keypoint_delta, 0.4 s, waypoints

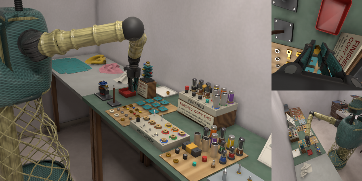R -1 728 1810, -1 100 0, 84 1 54, 19. Base. Camera 819, 1 38 92, 100 -2 0

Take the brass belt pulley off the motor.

R497562500512501507492500494 B500500501
